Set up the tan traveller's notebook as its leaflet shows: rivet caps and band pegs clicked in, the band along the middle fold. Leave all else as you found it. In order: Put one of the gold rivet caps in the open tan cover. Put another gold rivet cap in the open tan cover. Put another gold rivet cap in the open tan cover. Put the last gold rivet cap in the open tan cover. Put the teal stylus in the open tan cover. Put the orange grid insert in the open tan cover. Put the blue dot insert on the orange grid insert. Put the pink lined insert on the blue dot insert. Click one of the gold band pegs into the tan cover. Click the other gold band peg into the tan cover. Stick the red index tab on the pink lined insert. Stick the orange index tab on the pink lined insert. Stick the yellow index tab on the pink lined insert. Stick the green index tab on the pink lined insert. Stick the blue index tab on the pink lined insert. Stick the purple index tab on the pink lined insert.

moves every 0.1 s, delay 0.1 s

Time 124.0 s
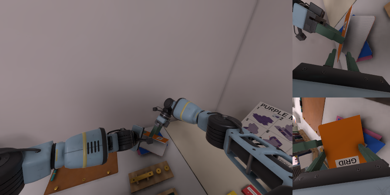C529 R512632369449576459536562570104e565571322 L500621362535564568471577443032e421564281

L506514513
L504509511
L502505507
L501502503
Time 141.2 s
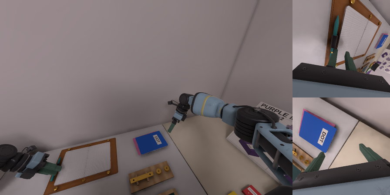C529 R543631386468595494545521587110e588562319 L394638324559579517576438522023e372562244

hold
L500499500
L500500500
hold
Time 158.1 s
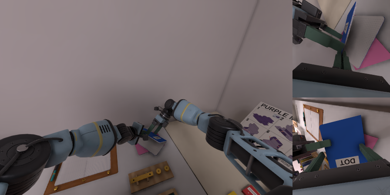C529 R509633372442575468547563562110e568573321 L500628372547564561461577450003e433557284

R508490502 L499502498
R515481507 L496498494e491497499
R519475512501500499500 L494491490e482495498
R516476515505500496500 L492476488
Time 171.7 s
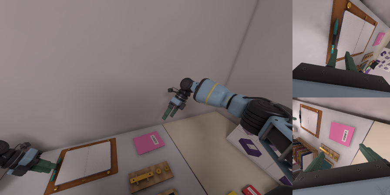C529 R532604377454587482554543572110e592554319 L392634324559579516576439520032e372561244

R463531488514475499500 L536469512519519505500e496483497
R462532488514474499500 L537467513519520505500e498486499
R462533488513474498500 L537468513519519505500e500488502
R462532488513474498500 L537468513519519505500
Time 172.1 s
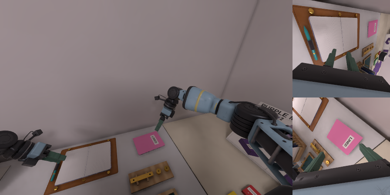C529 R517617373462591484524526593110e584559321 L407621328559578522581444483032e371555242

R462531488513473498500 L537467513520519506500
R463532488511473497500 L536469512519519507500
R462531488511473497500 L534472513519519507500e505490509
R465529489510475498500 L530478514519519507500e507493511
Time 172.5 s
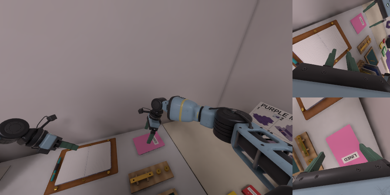C529 R498633367472595488478507597110e566567322 L425605334558576528573466441032e372549245

R479518493506485499500 L524486514519519507500e507499511
R493504499 L519492515519518508500
L518499515519518509500
L517498516520518509500
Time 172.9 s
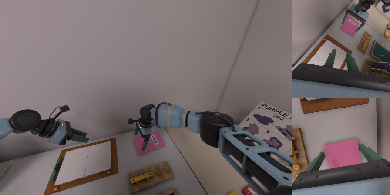C529 R491639364476597490460500592110e561569322 L434600339559574533557491419032e375548249

L516500516519518509500
L517502516519518510500e510505512
L521505516519517511500e512504514
R500500500 L525509516519517511500e513507514
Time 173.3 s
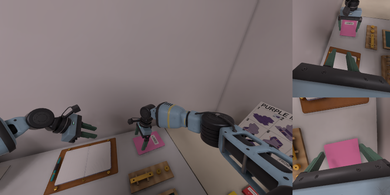C529 R491639364476597490461500592110e561569322 L442599347558572538531524408032e379552254

L527512516519517511500e515510516
L527513516519517511500e516510516
L528514516519517512500
L528514516519516513500
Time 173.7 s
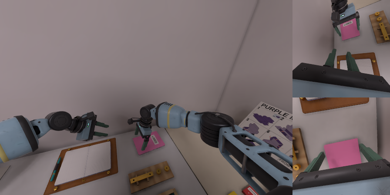C529 R491639364476597490461500592110e561569322 L455605354557569544497556417032e388557263

L528513516519516513500
L528513515519516513500
L528513516519516513500
L527512515517515512500
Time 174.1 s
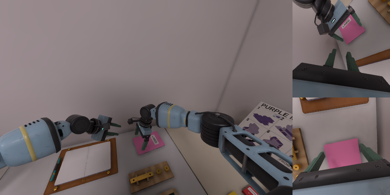C529 R491639364476597490461500592110e561569322 L468611361556566550466573442032e397562270

L516507509510509507500e515503508
L504502503e504498503
L500499500501500501500e500499500
L500502499e500501500
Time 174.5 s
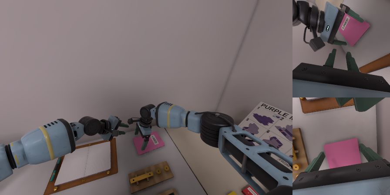C529 R490639364476596490461500592110e561569322 L473614365556564552453576456032e401563272

Le500498500
hold
hold
hold
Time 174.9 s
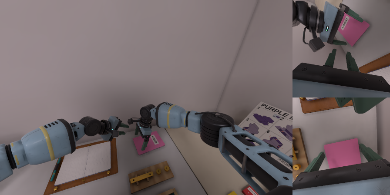C529 R490639364476597490461500592110e561569322 L473614365555565552453576456032e401563272

R500507500 L505498497500501499500
R501514500500501499500 L509496495
R501516499 L506498497
R501513500
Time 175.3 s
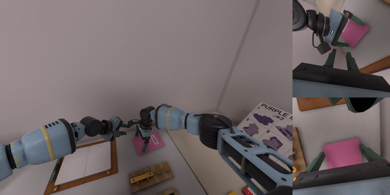C529 R491644364477597490462500592110e560571321 L476613364556564552453577456032e401562272

R500511500
R499509500
hold
hold
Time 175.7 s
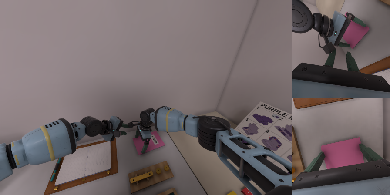C529 R491646365477597490462500592110e559573321 L476613364556564552453577457032e401563273

hold
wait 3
L499500502
L499500503
hold
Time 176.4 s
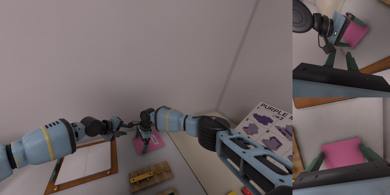C529 R491646365477597490462500592110e559573321 L476613364556564552453577457032e401563273

hold
hold
R499509501500503501500
R498509502500507501500e500501500
R497509504500512500500
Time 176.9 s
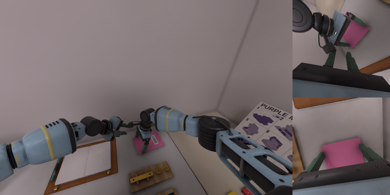C529 R491646365476597490463500593110e559573321 L476613364556564552453577457032e401563273

R497509506500516500500
R498509507500518500500
R499509508500519500500
R500509508500519500500
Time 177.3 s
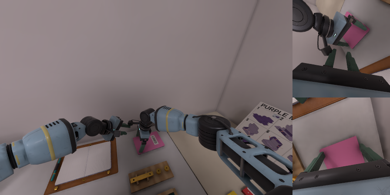C529 R489646367475597495482500598110e559572321 L476613364556564552453577457032e401563273

R500509508500519500500
R501509507500518500500
R502509508500518499500
R503509508500519499500e499499500
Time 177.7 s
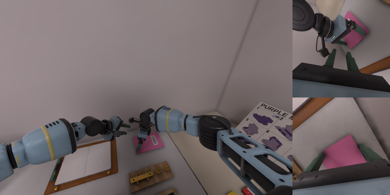C529 R489646370474597503511500599110e560572321 L476613364556564552453577457032e401563273

R502509508500519500500e500499500
R502509508501519500500
R503508509502518499500
R504508509502518499500
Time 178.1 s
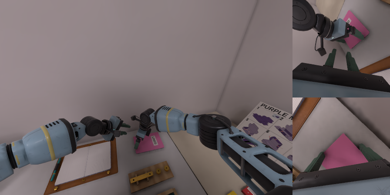C529 R490646372475597507534502594110e560571322 L476613364556564552453577456032e401563273

R505508509502519499500
R506508508502519499500
R506508507502519498500
R507508507502519498500
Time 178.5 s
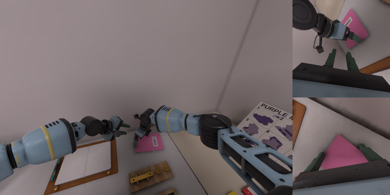C529 R491646375477597513556502583110e561571322 L476613364556564552453577457032e401563273

R507508507502517498500
R506508505502511498500
R504508503502505498500
hold
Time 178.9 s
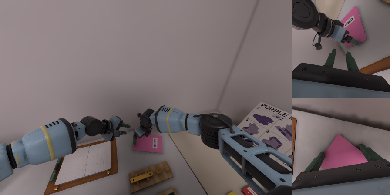C529 R493646377481597517572502569110e561570322 L476613364556564552453577457032e401563273

hold
hold
R503505502 L500503503500499500500
R502494501501501499500e501492503 L498512513500493501500
R500483500500498499500 L497523522499485501500
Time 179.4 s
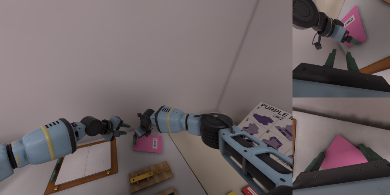C529 R493646376481597518573502568110e562569322 L476614365555564553454577456032e403563274

R496482497500489499500 L498526526500482500500
R496492493500481498500 L497525524501483500500
R496498492500478497500 L497516514500490500500
R496499493500478497500 L499505505500496500500
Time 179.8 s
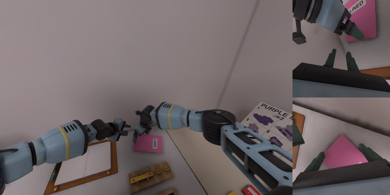C529 R492641375480597514561501579110e562567322 L474623375542565564465576446032e411565277

R496499493500478498500
R496499492500477498500
R497499492500477498500e494497500 L500501500
R497499493499479499500e495497500
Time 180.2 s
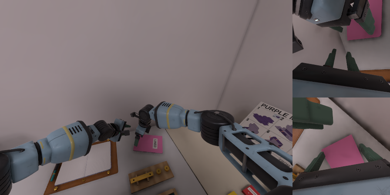C529 R490640372479598507531499595110e561567322 L474624376539565565466576445032e413565278

R498499496499487500500
hold
hold
hold
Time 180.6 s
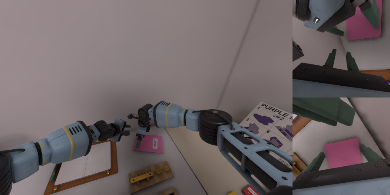C529 R490639370479598502510500599110e559566322 L474624376539565565466576445032e413565278

hold
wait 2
L501501499
L501502498
hold
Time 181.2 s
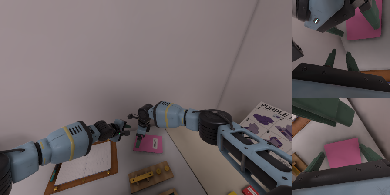C529 R490639370479598502511500599110e559567322 L474625376539565565467576445032e413565278

hold
R500501500 L500500500
R500502500 L501500500
R500507500 L504500500e504497502
R500513499501500499500 L508501500e506497503
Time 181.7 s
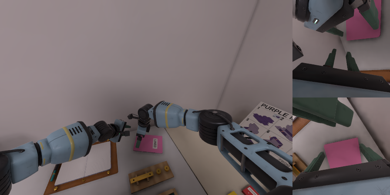C529 R490640370479598502511500599110e559567322 L475625375539565565466576445032e413565278

R500515499 L507500501
R500514499
R500510501
R500509500
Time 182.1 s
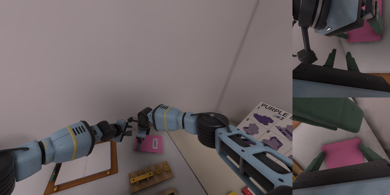C529 R489645369480598503511500599110e558570321 L477625376539565565466576445032e414564278

R501509500
hold
hold
L500501501
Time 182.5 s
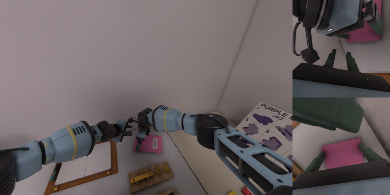C529 R489646370480598502511500599110e557570321 L477625376539565565466576445032e414565279

R501509500500501500500
R501509501500503500500
R501509503500505500500
R502509505500509500500
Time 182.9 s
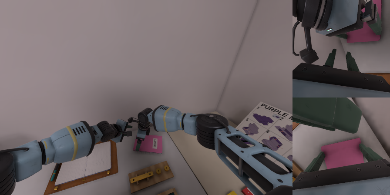C529 R489646370479598503512500599110e557570321 L477625376539565565466576445032e414565279

R503509507500513499500
R504509508500514499500
R504509508500514500500
R504509507500514500500
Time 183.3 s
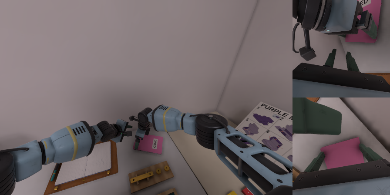C529 R490646373480598506528500596110e557570321 L477625376539565565466576445032e415565279

R505509507500515499500
R506509507500515499500
R505509507500514499500
R504509505500509499500
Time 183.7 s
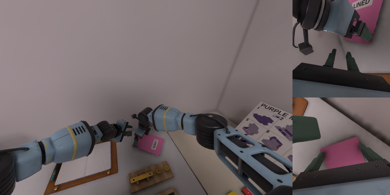C529 R491646376482598511549500587110e556570321 L477625376539564566466576445032e414565279

R503509502
hold
R503509501500502500500
hold
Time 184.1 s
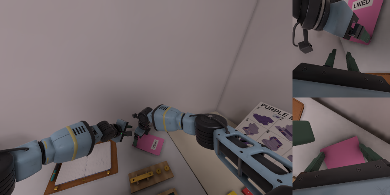C529 R491646376482598511551500586110e557570321 L477625376539564566466576445032e415565279

hold
R502503500500501499500e499497501
R503499498500500499500
R515498490500497500500
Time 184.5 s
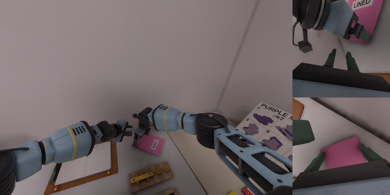C529 R492646375482598511551499586110e558569321 L477625376539565565466576445032e415565278

R530498482500495500500
R538498479500494500500
R537499478499494500500
R537500478499494500500e543492494
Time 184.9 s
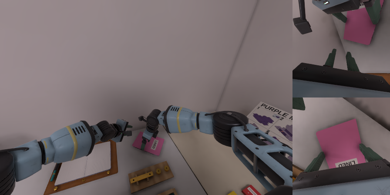C529 R504645368481598510544499590110e572568322 L477625376539564566466576445032e414565278

R535500479499495499500
R521500487499497499500
R507502495
R500508499
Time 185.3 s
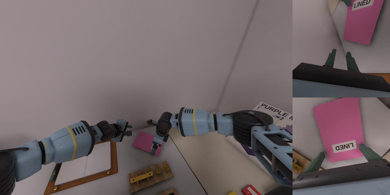C529 R515645361481598509539499592110e587565319 L477625376539565566466576445032e414565278

R500513500
R500510500
hold
hold
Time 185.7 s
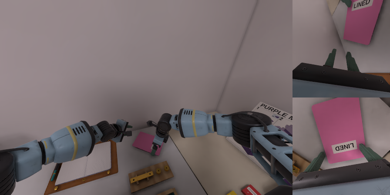C529 R515646362482598510539498592110e587566319 L477625376539564566466576445032e415565279

hold
hold
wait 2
R500509499496499502500
hold
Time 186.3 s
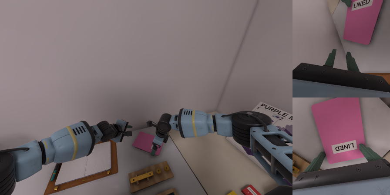C529 R515646362482598510539497592110e587566319 L477625376539564566466576445032e415565279

hold
R501509500496500501493
R501509501
hold
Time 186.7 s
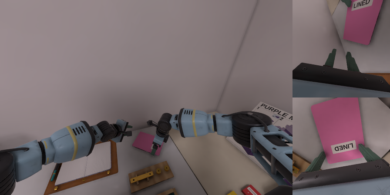C529 R516646362482598510539498592106e587566319 L477625376539564566466576445032e415565279

hold
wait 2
R501508500495499502500 L503502500500495500500e500504499
R501507501493499503500 L505502499499489500500e502509499
R502505502491500504500 L506501499500488500500e503512499
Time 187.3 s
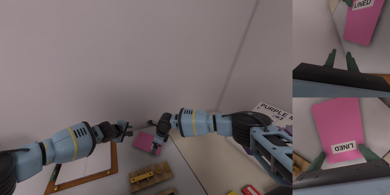C529 R516646362481598509539499592105e587566319 L478625375536565567469576443032e415565279

R503503504487500506500 L503501501500493500500e502508499
R503500505485500509500 L500501502500498500500
R503499504484500512500
R504498505483501514500
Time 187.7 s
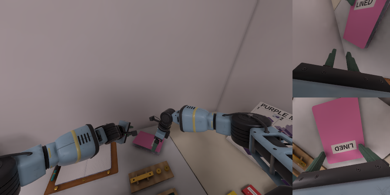C529 R516643364472596494538516591105e587567319 L478625375529564571475577441032e415569278

R504498506483502514500
R504499505483502513500 L507501498
R504499506483503513500 L522502489
R504500507484504513500 L535502481
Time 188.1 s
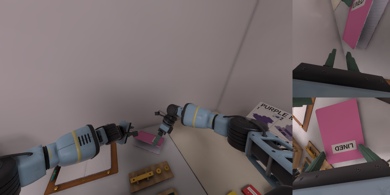C529 R517638366453585475534543583105e585571319 L481625374529564571475577441032e416569278

R505501508484504512500 L540501478
R500500504486502511500 L542502484
R498501501492501507500 L524510500
L509512511
